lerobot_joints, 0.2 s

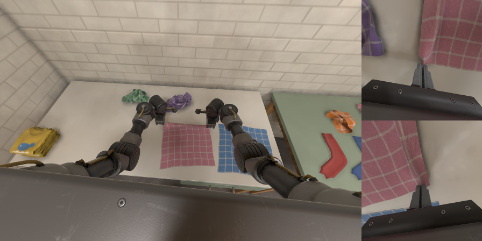R joints 33 -2 -15 54 -40 -81 -37, 583 -126 838, 6 0 -100, 100 2 6, 2. L joints 26 -2 -6 66 -36 -89 -47, 569 170 848, 6 0 -100, -100 -2 -6, 2. Torso joints 915. Base. Head 6 57. Camera 119 7 1597, 54 5 -84, 10 -99 0
{"right_j1.pos": 33.1, "right_j2.pos": -2.1, "right_j3.pos": -14.9, "right_j4.pos": 53.8, "right_j5.pos": -40.3, "right_j6.pos": -81.2, "right_j7.pos": -37.3, "right_grip.pos": 2, "left_j1.pos": 26.5, "left_j2.pos": -1.6, "left_j3.pos": -6.1, "left_j4.pos": 65.9, "left_j5.pos": -35.8, "left_j6.pos": -88.6, "left_j7.pos": -47.0, "left_grip.pos": 2, "t1.pos": 915.2, "forward.pos": 0.0, "left.pos": 0.0, "turn_left.pos": 0.0, "pan.pos": 5.7, "tilt.pos": 57.2}

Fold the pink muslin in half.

{"right_j1.pos": 29.3, "right_j2.pos": -1.9, "right_j3.pos": -13.0, "right_j4.pos": 63.0, "right_j5.pos": -43.5, "right_j6.pos": -84.5, "right_j7.pos": -35.7, "right_grip.pos": 4, "left_j1.pos": 23.0, "left_j2.pos": -2.6, "left_j3.pos": -4.6, "left_j4.pos": 75.2, "left_j5.pos": -37.5, "left_j6.pos": -92.5, "left_j7.pos": -45.9, "left_grip.pos": 0, "t1.pos": 915.3, "forward.pos": 0.0, "left.pos": 0.0, "turn_left.pos": 0.0, "pan.pos": 5.8, "tilt.pos": 57.3}
